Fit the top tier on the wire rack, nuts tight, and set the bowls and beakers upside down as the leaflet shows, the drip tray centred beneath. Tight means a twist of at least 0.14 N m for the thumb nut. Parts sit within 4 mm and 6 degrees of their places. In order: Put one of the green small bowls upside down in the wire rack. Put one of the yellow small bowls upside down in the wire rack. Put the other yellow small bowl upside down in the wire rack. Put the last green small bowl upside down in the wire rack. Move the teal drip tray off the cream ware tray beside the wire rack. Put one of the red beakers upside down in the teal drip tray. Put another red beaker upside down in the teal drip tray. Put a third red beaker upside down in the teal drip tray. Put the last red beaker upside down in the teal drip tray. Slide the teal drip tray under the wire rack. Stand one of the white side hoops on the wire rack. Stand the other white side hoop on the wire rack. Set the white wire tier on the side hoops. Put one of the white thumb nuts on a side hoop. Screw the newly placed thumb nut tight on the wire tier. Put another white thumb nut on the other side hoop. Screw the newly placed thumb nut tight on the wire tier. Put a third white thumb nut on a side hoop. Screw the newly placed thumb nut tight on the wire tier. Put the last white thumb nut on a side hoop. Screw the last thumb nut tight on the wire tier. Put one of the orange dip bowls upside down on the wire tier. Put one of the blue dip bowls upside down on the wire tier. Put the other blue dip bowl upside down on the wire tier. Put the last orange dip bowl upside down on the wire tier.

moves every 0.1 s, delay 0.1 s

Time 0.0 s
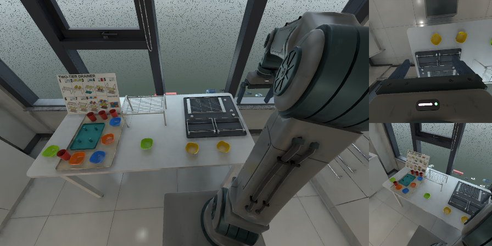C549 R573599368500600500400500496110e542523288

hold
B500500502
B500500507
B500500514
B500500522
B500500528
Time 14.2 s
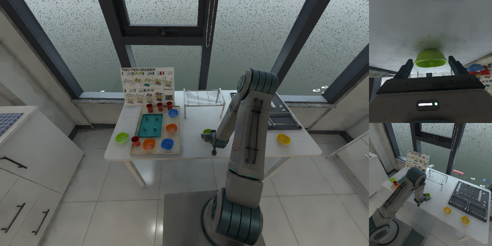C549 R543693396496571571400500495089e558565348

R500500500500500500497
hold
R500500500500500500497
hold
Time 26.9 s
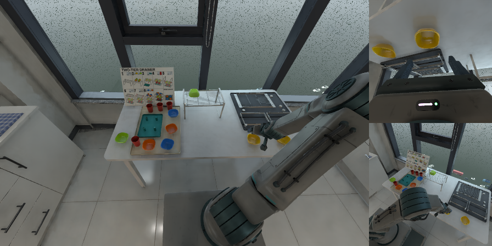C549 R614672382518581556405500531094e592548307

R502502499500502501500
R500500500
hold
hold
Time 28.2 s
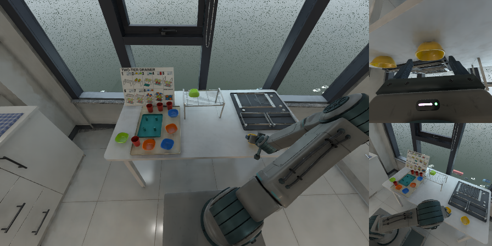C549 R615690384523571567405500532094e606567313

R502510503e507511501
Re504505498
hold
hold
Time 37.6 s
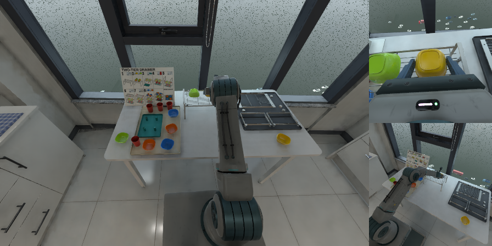C549 R550664474497567574600501503081e537578358

hold
hold
hold
hold
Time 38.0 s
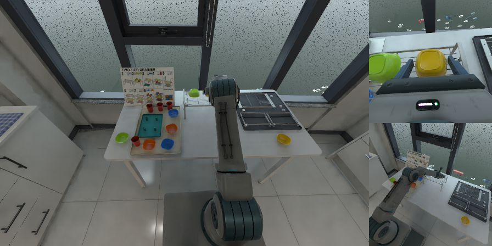C549 R550664474497567574600501503091e536579358

hold
R500495496500500499503
R501488493500500500500
R503476489500502502500
R509469486500506505500
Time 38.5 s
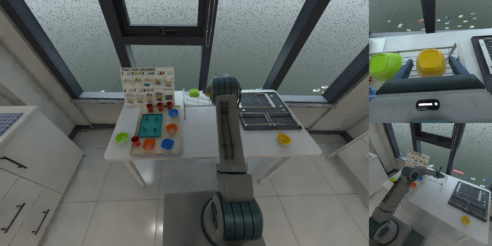C549 R551657470498567574600502501094e536573355

R522468481501513511500
R538473475501519516500
R549482469501524521500
R551492466501527524500
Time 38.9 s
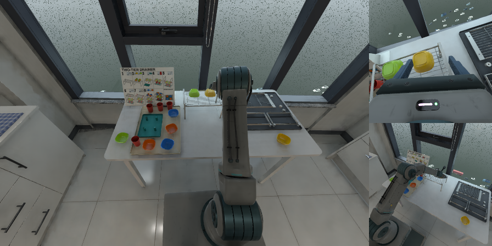C549 R567647459503566575592528471094e542560348

R549499466501528525500
R546503467501528525500
R543506467502528525500
R541507468502528525500
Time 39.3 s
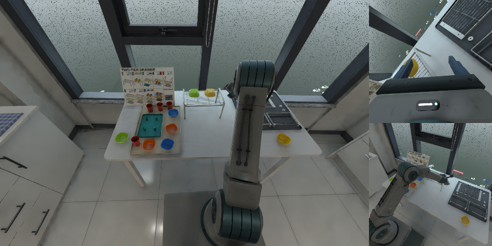C549 R584648447509566574562555444094e552554341

R539508470502528526500
R539508471502529526500
R538509471502529525500
R536510470502529524500
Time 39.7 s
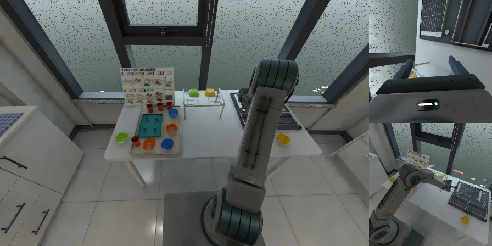C549 R600651434514569571509571430094e563552336

R536510471503529524500
R536510471503529525500
R535511471503530524500
R535511470503530523500
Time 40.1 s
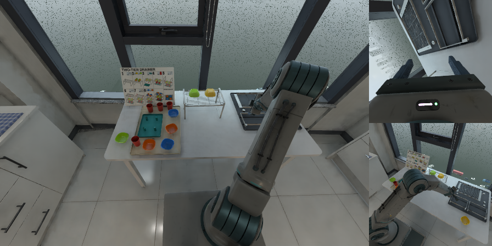C549 R616656422520572567454567441094e575552328

R534512470503530523500
R536512469504531523500
R536513469504531522500
R535513469504531521500
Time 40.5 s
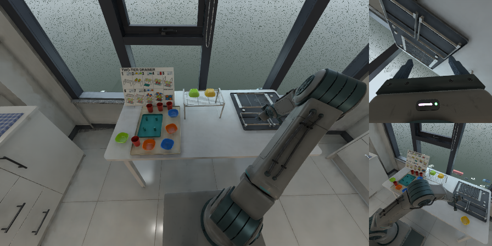C549 R630661409524576561415547475094e589554319

R538512468505532520500
R539513466506533519500
R539514465506532518500
R539514465506531517500
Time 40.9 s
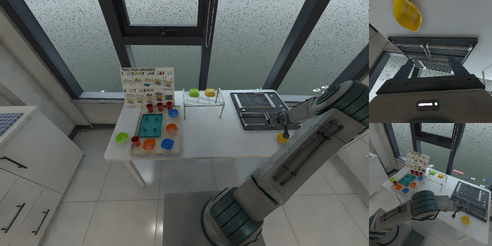C549 R649667393530579553406517528094e598557311

R536514467505526514500
R529511474505521511500
R521509482504515507500
R514506488502509504500
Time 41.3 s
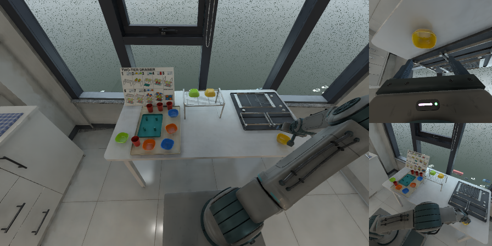C549 R660671384533580550415501553094e605561306

R506503494501504502500
R502501498500502501500
hold
hold
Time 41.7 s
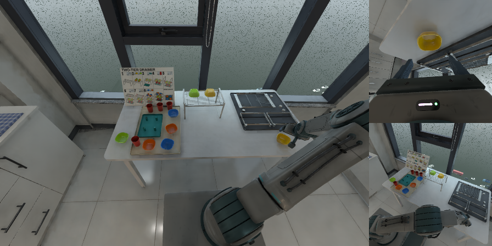C549 R661672382533581549418499557094e606562305

R500500500
hold
R500501500
R500507501502500498500
R501515502504501497500
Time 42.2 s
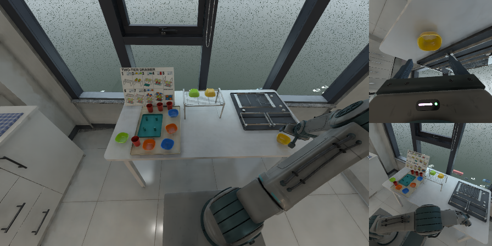C549 R662673382534580550418500557094e606562306

R501525504507502495500
R502531504508502494500
R502531504506502495500
R504526504504501497500
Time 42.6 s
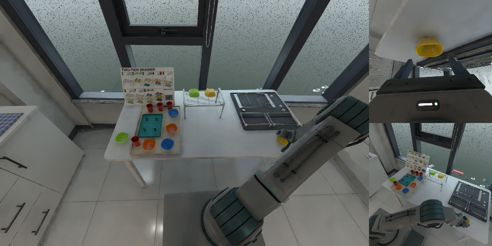C549 R662685384541572556419500559094e605570317

R504521505
R504517504
R502509503
hold
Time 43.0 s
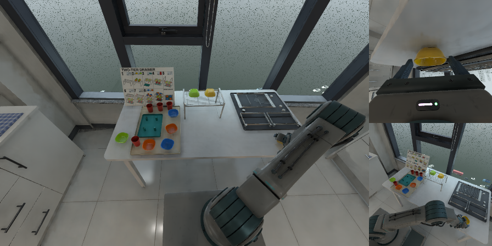C549 R664692385541571557419500559094e607576320

R500500500
hold
R500500500500500500497
R500499500500500500496
R500499500500500500497
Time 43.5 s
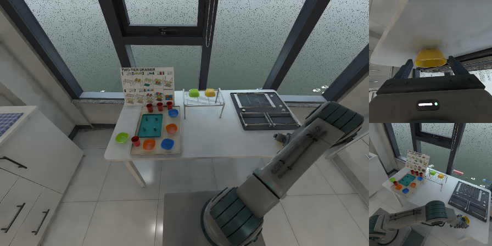C549 R664692385542571557419500559090e607577320

hold
R500500500500500500497
hold
R500500500500500500497
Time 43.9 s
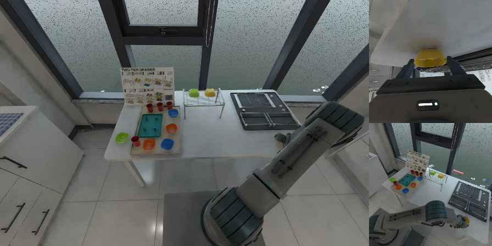C549 R664692385542571557419500559085e607576320

hold
R499500500500500500497
hold
R500500500
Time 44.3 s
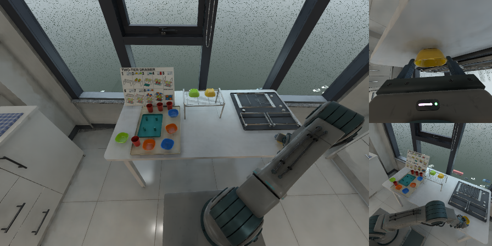C549 R664692386542571557419500559081e607576320

hold
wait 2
R500493500
R499485500501501500500
R496474503502506503500
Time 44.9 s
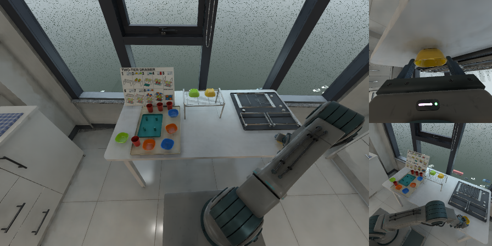C549 R664690385542571557419499559081e606574319

R490467507504511507500
R479464515508519512500
R469467520511527516500
R463475522513531517500
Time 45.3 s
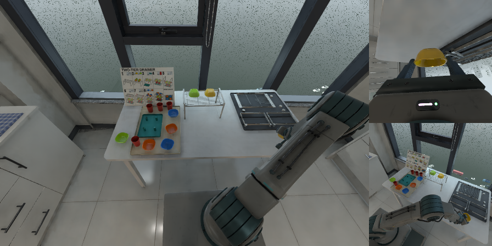C549 R656675391545572553440480578081e595562322

R460482521514532518500
R462488518515532517500
R463491517516532517500
R464495516517532516500
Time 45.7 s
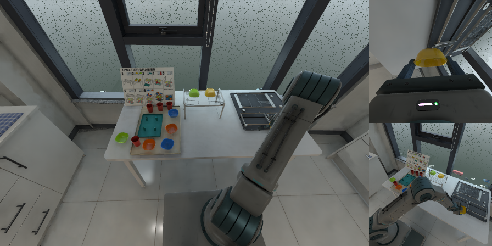C549 R640669399550573547490452587081e577556332

R465498515517532516500
R465499516519530516500
R465500516521529516500
R466502515522528517500
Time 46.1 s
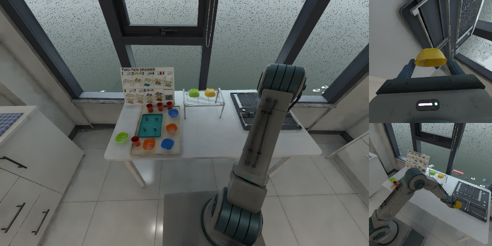C549 R627669404553573544534435568081e565555338

R465505517523526518500
R465506517524523519500
R466508518526521520500
R466509519527518521500
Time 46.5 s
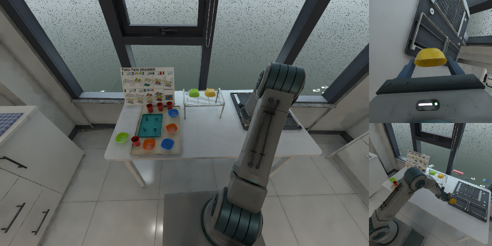C549 R612671411551571549570433524081e571557336

R466511521528515523500
R466513522528511526500
R468516522528507527500
R471518521525504526500
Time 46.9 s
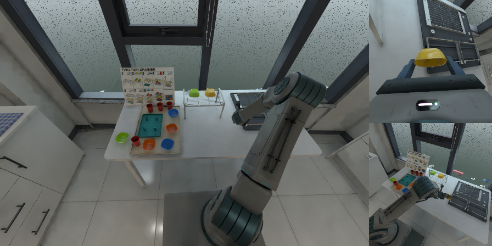C549 R596677422537561570592465482081e590569333

R475519519521501524500
R483518514516499518500e536547491
R490516508511499513500
R495514504506499507500
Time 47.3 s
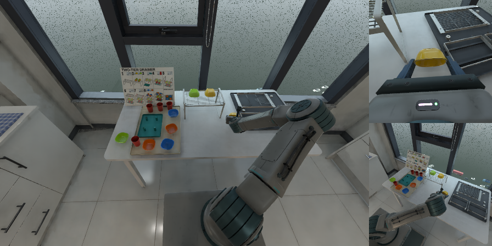C549 R588683428523552582597495476081e605588330

R498512500
R499510498499499501500
R499508497496499501500
R499507493492500502500
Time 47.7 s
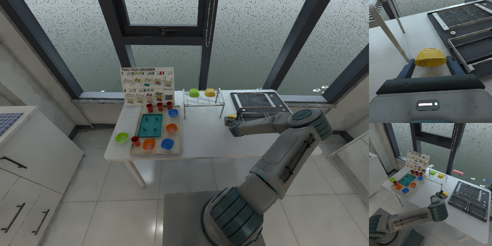C549 R587688428519551584597500477081e606592330

R498509490489500502500
R497511490487500502500
R497511492487500503500
R498511492487500503500
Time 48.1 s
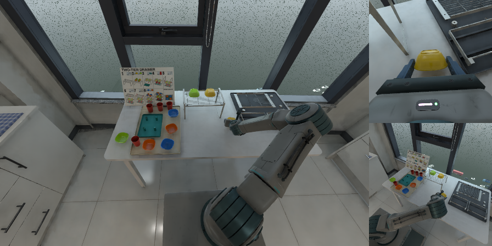C549 R586692424518566573597500477081e601585333

R499511493488500503500
R499509496490500502500
R499507498492500502500
R499504499495500501500
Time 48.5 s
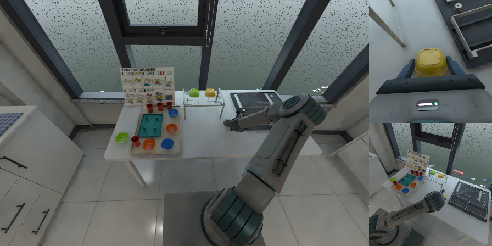C549 R586696422516576563597500477081e594580337

hold
hold
hold
R500493500
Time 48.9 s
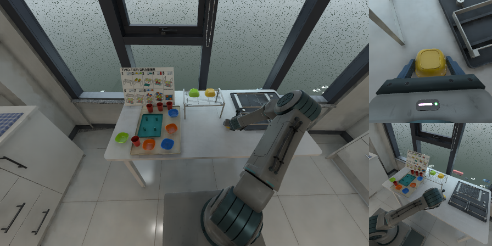C549 R586697421515578561597499477081e593579338

R499483499
R493472498500499501500
R486463496
R475456495499498501500
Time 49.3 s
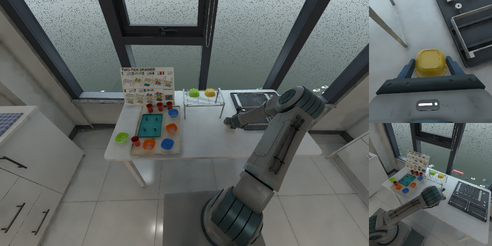C549 R584688421514578561597500477081e589570335

R465452495499497501500
R457453499500496502500
R452456504501495502500
R448462512502494501500
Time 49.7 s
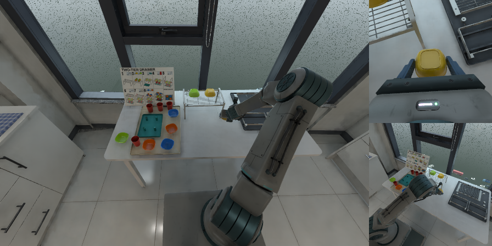C549 R569669420510578562598502481081e573552330

R446468519503494501500
R445475526505494500500
R445480531508493499500
R447486536509493498500
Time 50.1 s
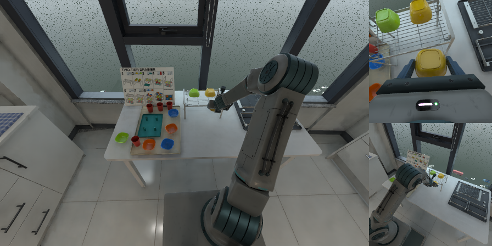C549 R543655430503573568600503492081e560549333

R451491538510494497500e482516522
R457497536509495497500e484519523
R465501531507496498500
R477504523505497499500
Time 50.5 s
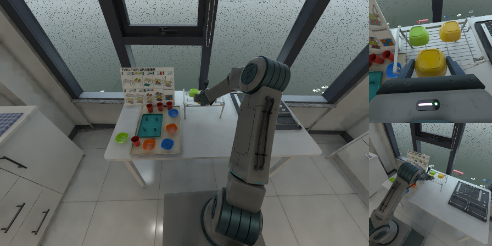C549 R525653445500564577600500500081e553556342

R486505515504498499500
R494503507
R498501502
hold
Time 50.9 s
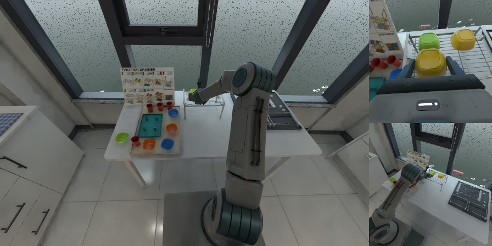C549 R521655449499562579600499502081e552560346

hold
hold
R500507502
R500513504499500499500
R500516504498500499500
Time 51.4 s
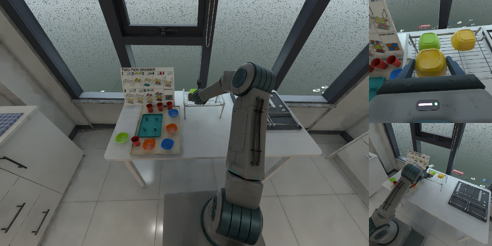C549 R521656450499562579600499502081e552562347

R499513502
R500511501
R501510501
R500506500
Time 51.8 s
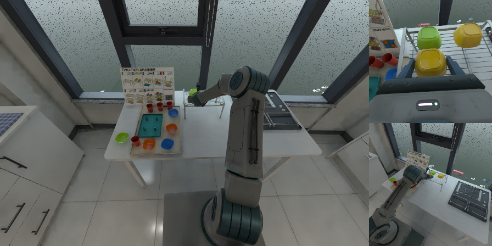C549 R520663451500563578600498502081e552566350

hold
hold
hold
R500500500499499499510
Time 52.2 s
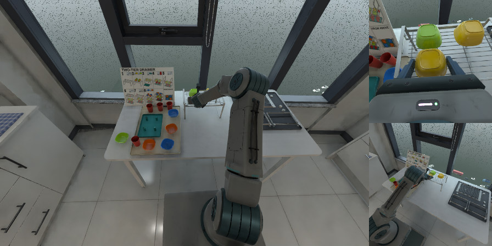C549 R520663451500563578600498502083e552566350

hold
R500500500500500500500
hold
hold
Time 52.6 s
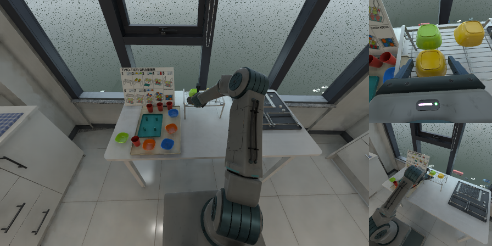C549 R520663451500563577600497503091e552566350

hold
R500495496500500500503
R499487492
R495477488500498497500
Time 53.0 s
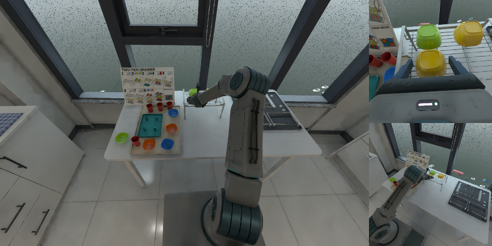C549 R520661449500563577600497503094e552564348

R487472485500494493500
R470474481499488486500
R455480477498483479500
R445488475498479475500
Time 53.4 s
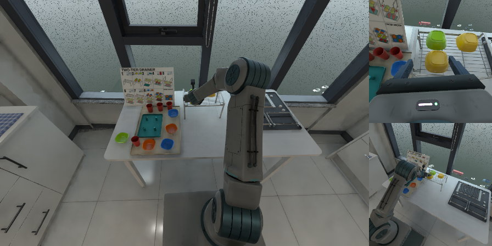C549 R509650442500564577596479518094e539552341

R442495473499477472500
R445500473499476471500
R446504474498475471500
R447506475498474470500
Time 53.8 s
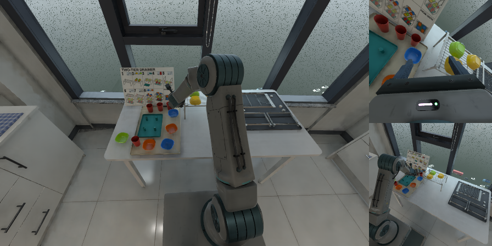C549 R483650429500566575562441552094e519548335

R449508475497474470500
R449510475497474471500
R450511475497474471500
R450512475497473471500
